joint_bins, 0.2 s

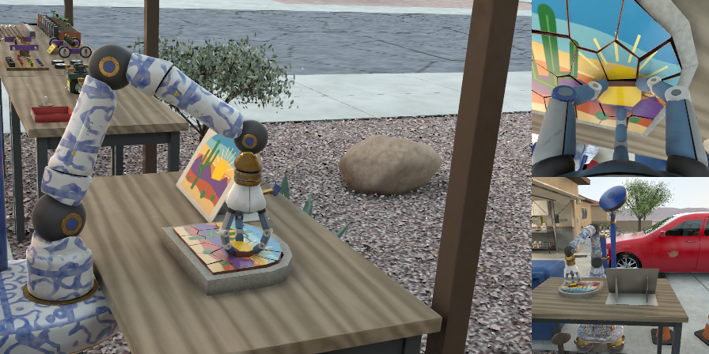R joints -20 16 -42 109 14 61 74, 443 -103 59, -2 3 -100, -20 -98 -3, 47, tips 0 -28 146, 28 18 146, -28 18 146. Torso joints 415. Base. Camera -183 -1535 709, 41 86 -30, 91 -41 6

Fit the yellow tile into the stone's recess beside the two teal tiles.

128 128 128 128 128 128 128 88 128 115 132 148 137 136 108 137 136 128 128 128 128
